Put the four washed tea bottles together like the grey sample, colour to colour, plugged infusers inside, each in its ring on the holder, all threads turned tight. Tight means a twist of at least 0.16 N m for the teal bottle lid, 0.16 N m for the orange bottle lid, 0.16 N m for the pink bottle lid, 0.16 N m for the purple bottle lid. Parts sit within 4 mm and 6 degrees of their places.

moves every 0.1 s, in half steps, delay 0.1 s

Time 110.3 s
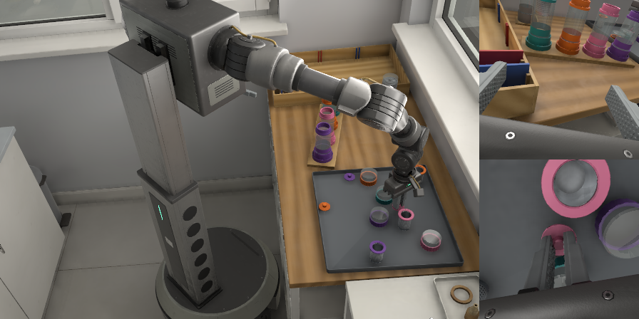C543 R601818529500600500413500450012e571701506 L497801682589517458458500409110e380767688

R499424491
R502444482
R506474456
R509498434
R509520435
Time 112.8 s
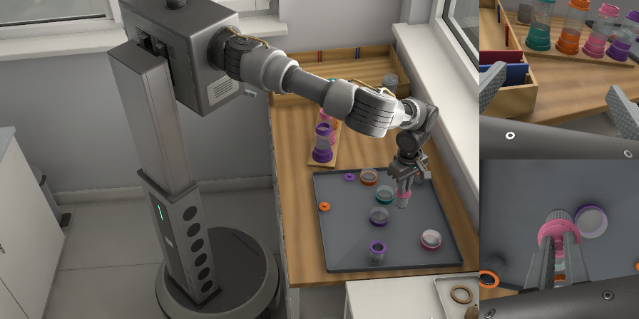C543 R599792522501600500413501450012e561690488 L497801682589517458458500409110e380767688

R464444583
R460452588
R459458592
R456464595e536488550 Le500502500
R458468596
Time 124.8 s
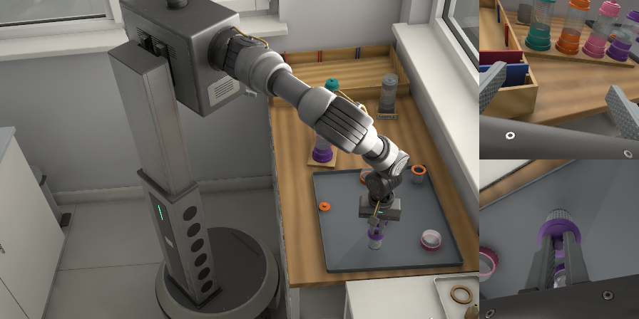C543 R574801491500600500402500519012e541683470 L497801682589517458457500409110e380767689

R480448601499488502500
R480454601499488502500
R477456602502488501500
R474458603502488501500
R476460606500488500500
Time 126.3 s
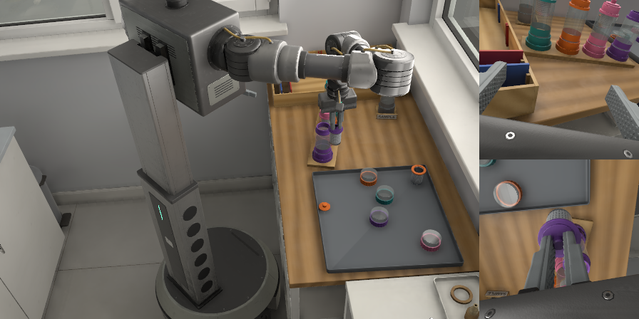C543 R555769575500600500401500485011e580683524 L497801682589517458458500409110e380767689

R477498602502490501500e507456633
R483514578502490501500e502486595
R488526551
R494520523502496501500
R498508506
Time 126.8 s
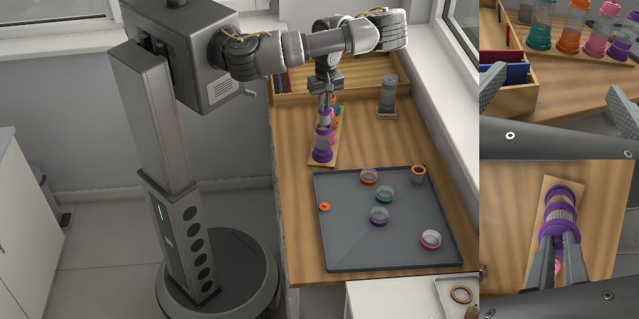C543 R549771598500600500403500477011e583676555 L497801683589517458458500409110e380767689

hold
hold
hold
hold
hold
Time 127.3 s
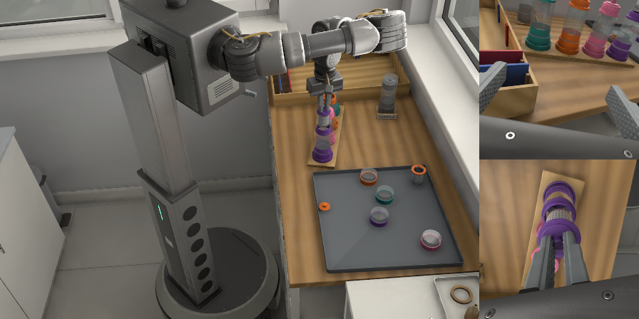C543 R549772599500600501403500476011e583677556 L497801682589517458457500409110e380767689

R501518498
R501538498
R500552500
R500556500
R500552500
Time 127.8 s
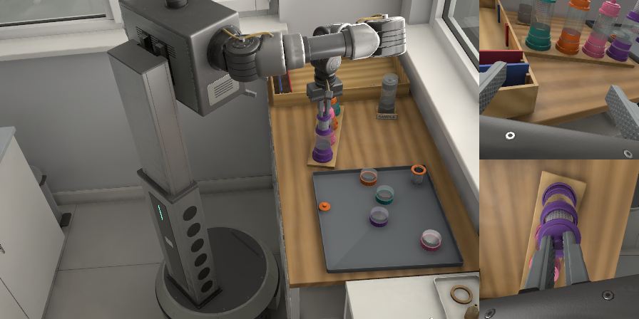C543 R549779599500600500403500476011e583682557 L497801682589517458458500409110e380767689

R500542500500500500500
R498524499
R498508499
hold
hold
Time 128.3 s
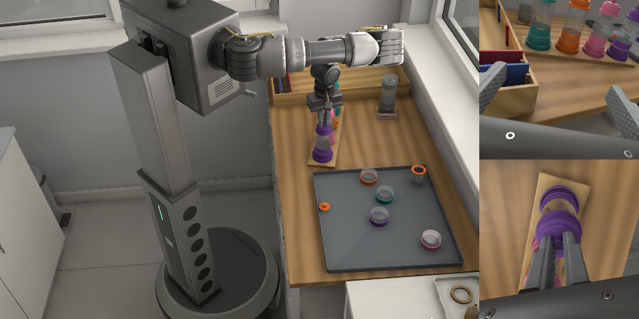C543 R549788599500600500403500476011e583690558 L497801682589517458458500409110e380767689

hold
R500500500500500500517
hold
hold
hold
hold
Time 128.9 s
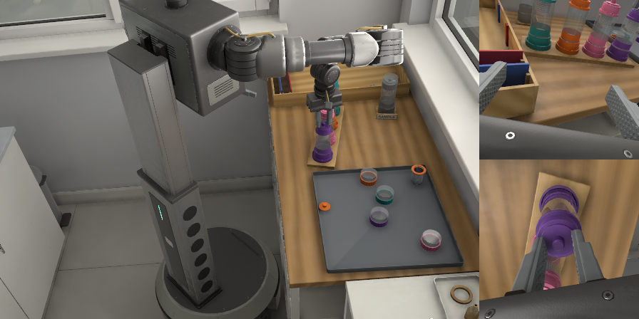C543 R549788599500600500403500476028e583690558 L497801682589517458458500409110e380767689

hold
R501486498500496500500
R499462496500490500500
R497450482500482500500
R496458461500474500500e502466463
R494480441500468500500e502480450
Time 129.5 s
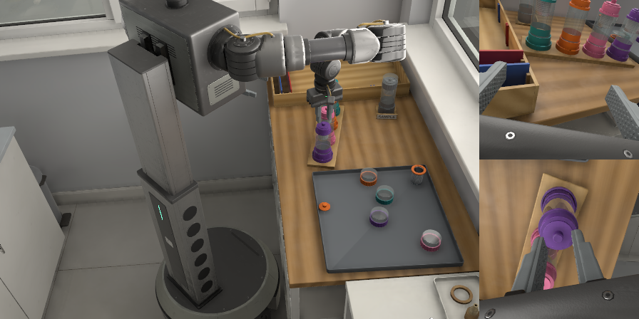C543 R549780597500600500406500466028e583685556 L497801683589517458457500409110e380767689

R492502428500464500500
R493518424500462500503
R493528424500462500500
R494532429498464499500
R493536430498464499500
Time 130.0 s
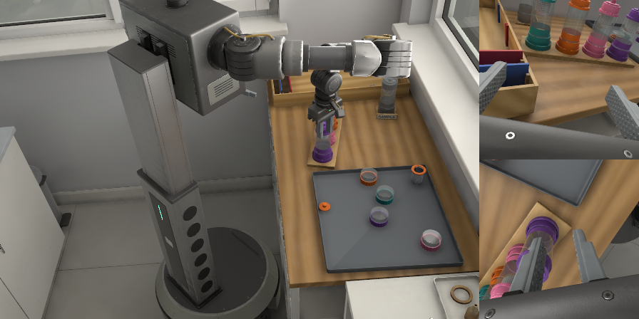C543 R547783577500600501423500437031e582686538 L497801682589517458457500409110e380766688

R493540432500462500500
R493542432500462500500
R495542433500462500500
R494544435500462500500
R493546437500462500500e463528420
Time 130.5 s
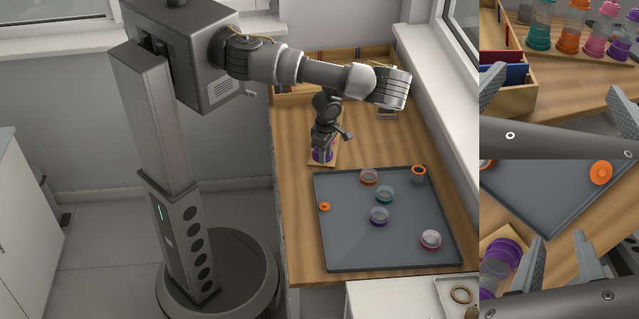C543 R545794559500600500449500414031e577694517 L497801682589517458457500409110e380766689

R493548439500462500500
R493548439500464500500
R494550441502462501500
R496552448502464501500
R497550457500468500500
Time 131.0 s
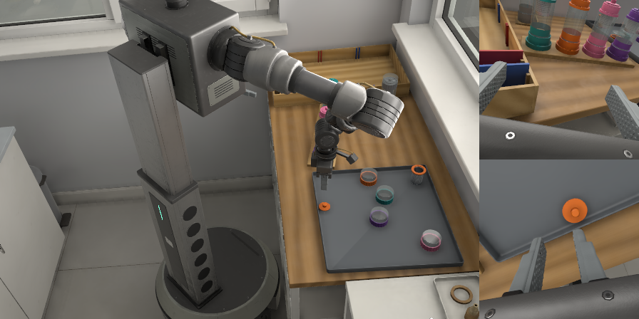C543 R544808543500600500481500402031e567699499 L497801682589517458458500409110e380767689

R497538472500476500500
hold
hold
R500498500
R500500500
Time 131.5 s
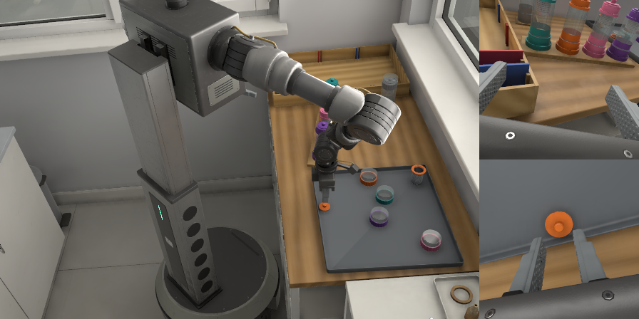C543 R543814538500600500495500400031e565701495 L497801682589517458458500409110e380767689

R500508500
R499520502
R499532502
R500538500
R500538500
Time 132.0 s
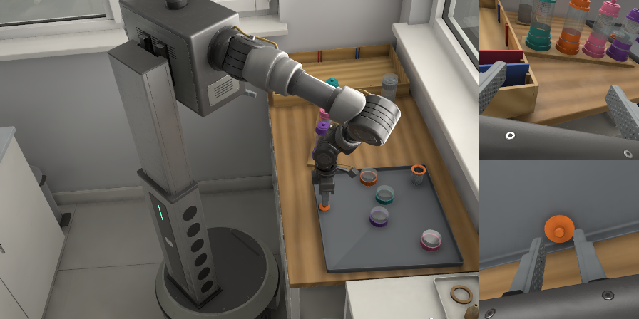C543 R543819538500600500495500400031e566704497 L497801682589517458458500409110e380767689

R500534500
R498524499
hold
hold
R500500500500498500469
hold
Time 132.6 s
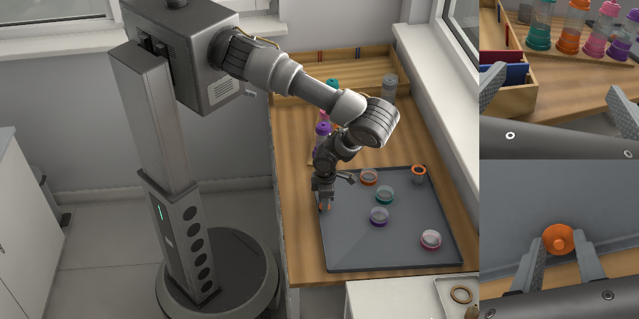C543 R543825538500600500495500400031e566708500 L497801682589517458458500409110e380767689

R500500500500500500500
hold
hold
hold
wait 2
R502480501500504500500
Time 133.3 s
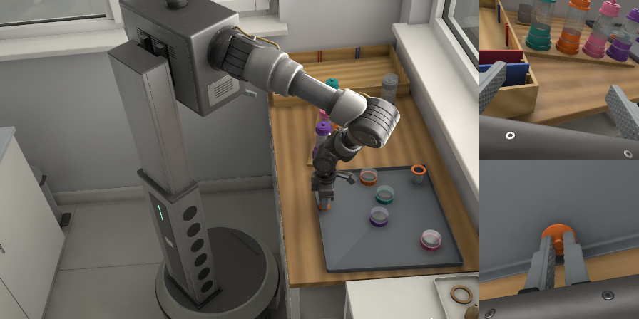C543 R543825538500600500495500400011e566708500 L497801682589517458458500409110e380767689

R506460502500510500500
R517458506500522500500
R531466508500532500500
R539474511500536500500
R542480512500538500500
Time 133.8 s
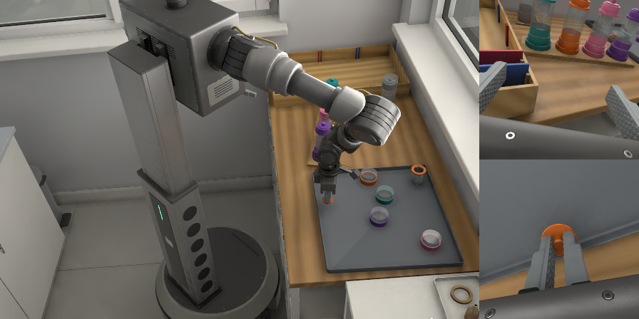C543 R547817539500600500480500402011e565703497 L497801682589517458458500409110e380767689

R542484512498538499500
R542484514498538499500
R544486514500538500500
R546488513500538500500
R544488512500536500500
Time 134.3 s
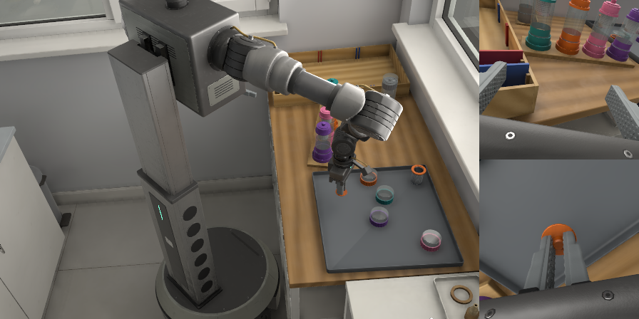C543 R558813542500600500447500415011e566700497 L497801682589517458458500409110e380767689

R544488514500536500500
R546488513500538500500
R544490512500538500500
R546490513500538500500
R546492513498536499500
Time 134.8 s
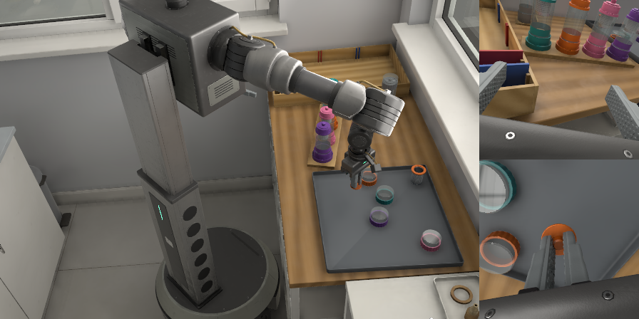C543 R571810546500600500421500439011e568699500 L497801682589517458458500409110e380767689

R546492513498536499500
R546492515501538498500
R546492513501538498500
R544492512500538500500
R544494514500536500500
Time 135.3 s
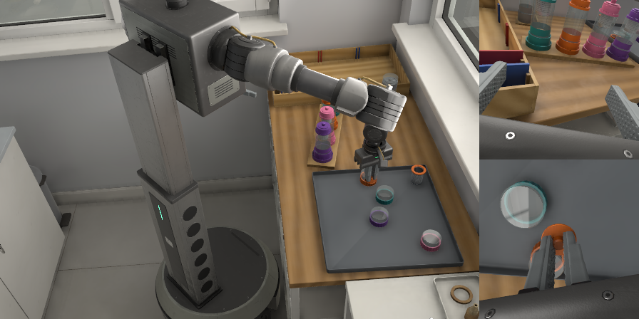C543 R583807550500600500405500470011e570699504 L497801682589517458458500409110e380767689

R546494515500536500500
R546494513500538500500
R546494513500538500500
R546496513500538500500e512500527
R546496513500538500500e515500532
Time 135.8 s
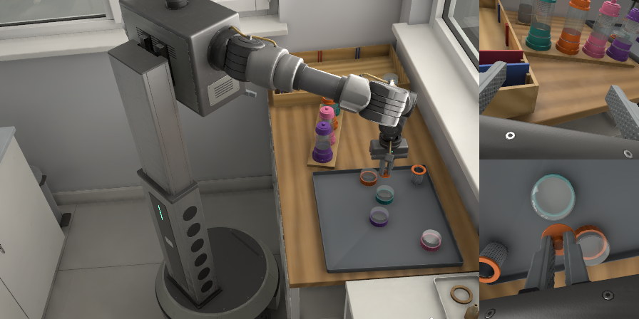C543 R596806553500600500400500505011e573700509 L497801682589517458458500409110e380767689

R546496513499536497500
R544498514499536497500
R546498513500538500500
R546498513500538500500
R546500513500536500500
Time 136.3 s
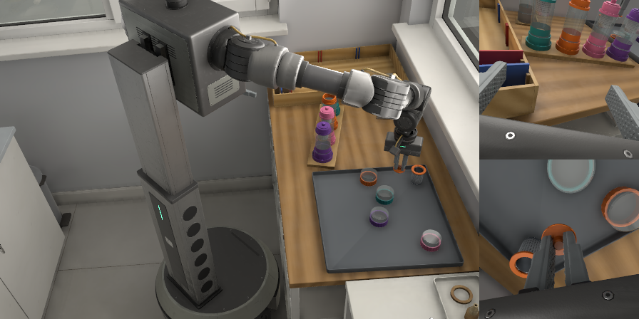C543 R608805557500600500408500540011e576701518 L497801682589517458458500409110e380767689

R546500513500536500500
R546502515500538500500
R544506514499538497500
R541514511499536497500
R535516509500532500500
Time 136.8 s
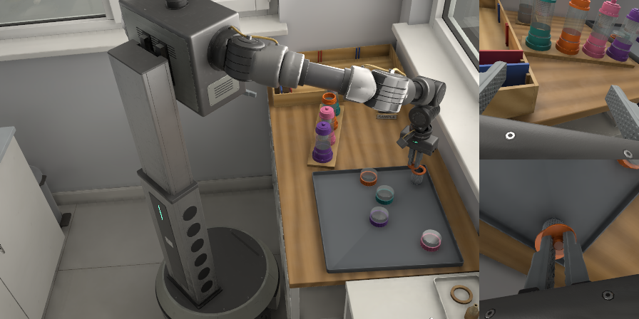C543 R620806561500600500428500569011e579705529 L497801682589517458458500409110e380767689

R519512506500520500500
hold
hold
hold
hold
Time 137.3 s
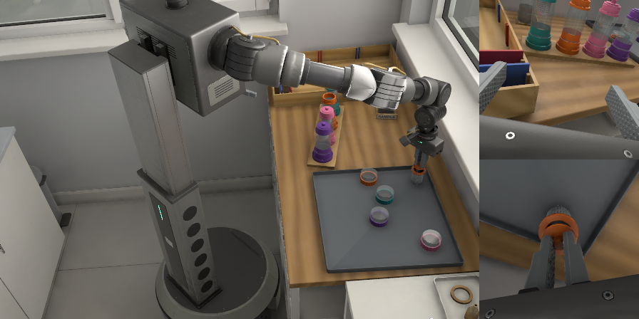C543 R625808562500600500439500579011e579708536 L497801682589517458458500409110e380767689

R500510500
R500520500
R500524500
R500522500
R500514500
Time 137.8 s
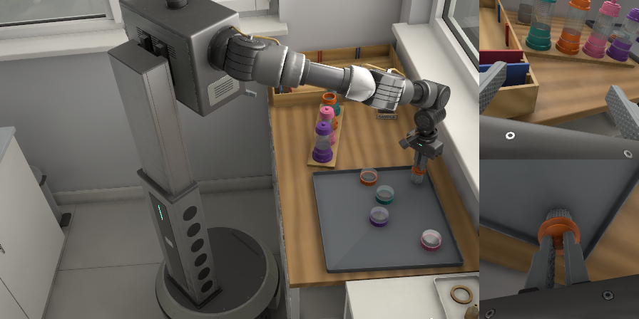C543 R625812562500600500439500579011e579710537 L497801682589517458458500409110e380767689

hold
hold
hold
R500484500500498500500
R497458503500496500500
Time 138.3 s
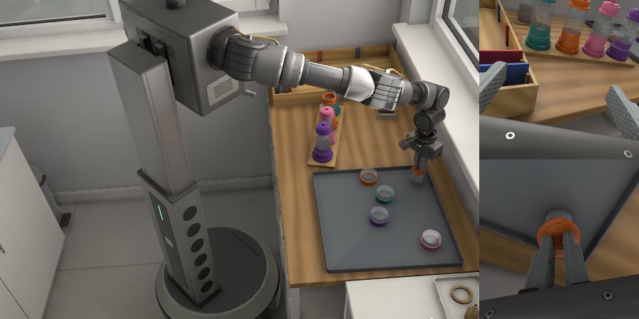C543 R625812562500600500439500579011e579711538 L497801682589517458458500409110e380767689

R486430516500490500500e509448472
R470416534500482500500
R456416551500478500500
R451428560499478502500
R448438567499480502500
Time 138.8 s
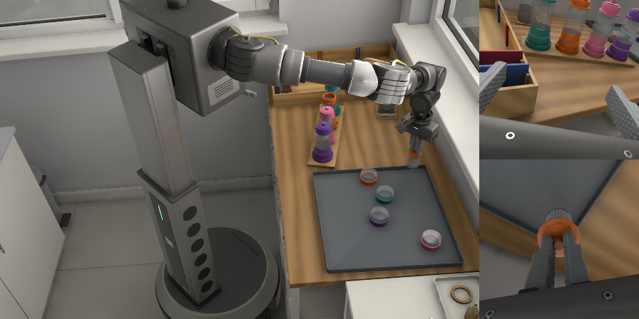C543 R619795569501600500430501571011e580699530 L497801682589517458457500409110e380767689

R445448570499480502500
R442452574501478503500e511466531
R441456575502480501500e510446539
R440458575500480500500e511446550
R437460576499480502500e507452557
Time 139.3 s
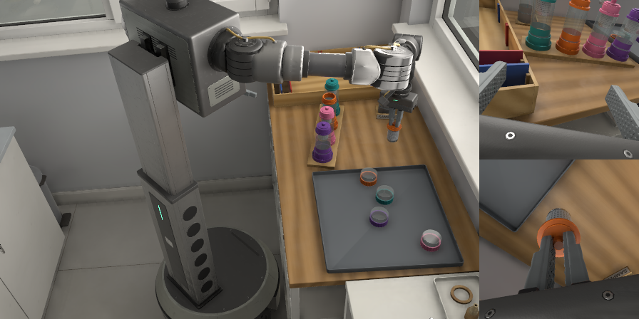C543 R605781588501600500417500556011e582690536 L497801682589517458458500409110e380767689

R436466578499480502500e505458563
R439470577500478500500e502466564
R437472576500478500500e498468571
R436474580500480500500e495466574
R436476580499480502500e491478579
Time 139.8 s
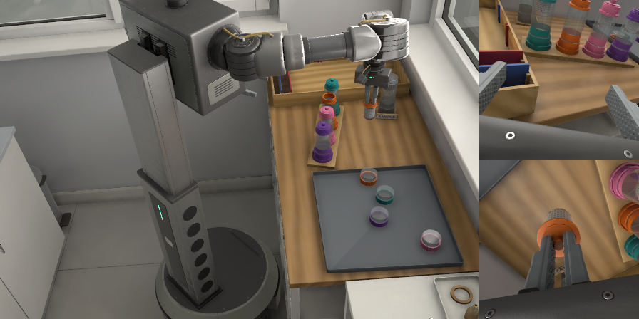C543 R588772608501600500408501539011e583679553 L497801682589517458457500409110e380766689

R435478582499478502500e488486580
R435484582500478500500e483488583
R436492580500480500500e478490585
R436498578502480501500
R440506575502480501500
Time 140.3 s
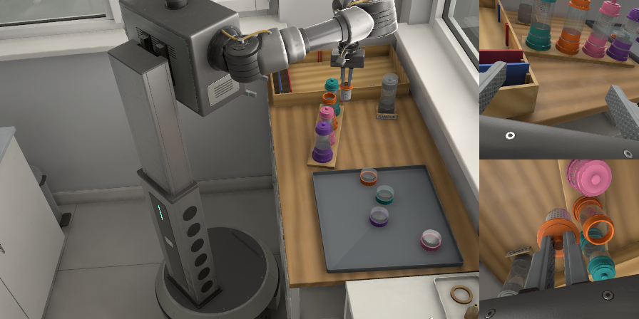C543 R570767630500600499402501520011e579674575 L497801682589517458458500409110e380767689

R452522556500484500500
R472528535500488500500
R489522515
hold
R501500498
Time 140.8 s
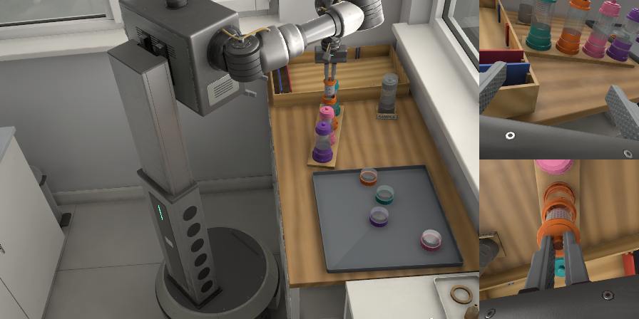C543 R559772643500600500400500507011e574678590 L497801683589517458458500409110e380767689

hold
hold
hold
hold
hold
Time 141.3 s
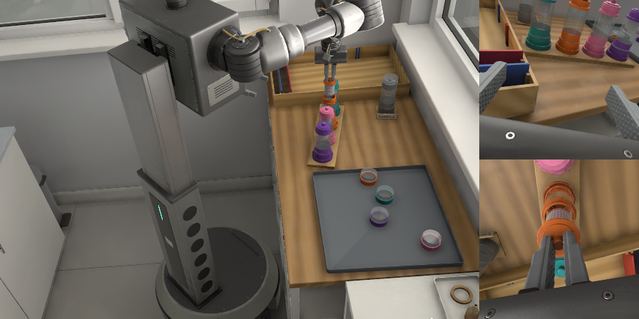C543 R559772643500600500400500508011e574678590 L497801682589517458458500409110e380767689

R500518500
R499538502
R497554501
R500558500
R500554500e496532507
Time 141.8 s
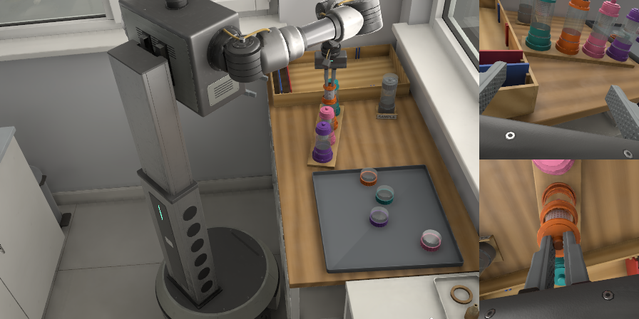C543 R559779643500600500400500508011e574683591 L497801682589517458458500409110e380767689

R501542498e496522505
R500522500
R498508499
hold
hold
